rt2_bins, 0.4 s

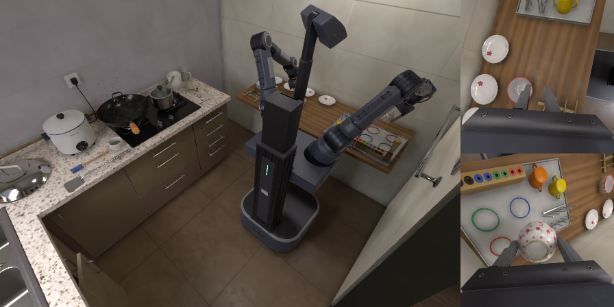R 502 -298 915, 5 43 -90, 27 87 42, 81. L 421 220 880, 23 -37 -90, -97 -16 -19, 26. Base. Camera -914 -439 1782, 49 50 -72, 69 -73 -3

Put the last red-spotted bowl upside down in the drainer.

0 142 75 99 76 135 116 83 137 137 106 183 129 129 194 128 128 128
